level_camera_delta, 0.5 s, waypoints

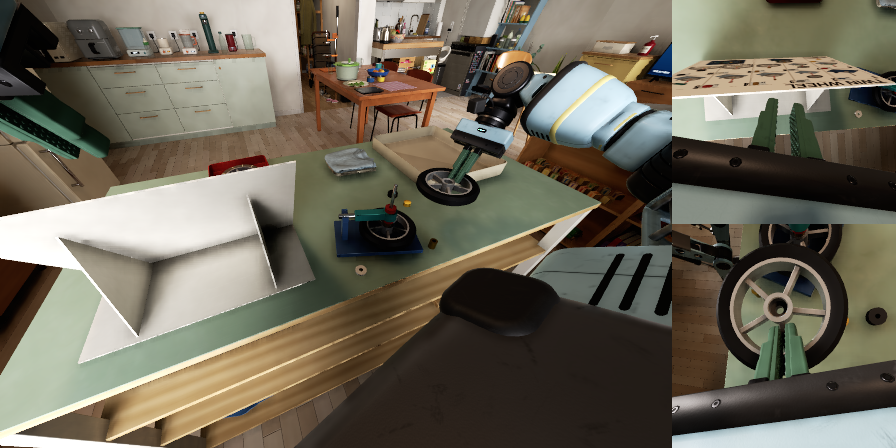R 291 289 476, -42 85 -33, -64 -1 77, 5. L -239 86 202, -7 85 52, 99 0 12, 15. Base. Camera 429, 0 68 73, 100 0 0

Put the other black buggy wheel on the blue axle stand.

R417432484499499500495 L500500500 B500500500
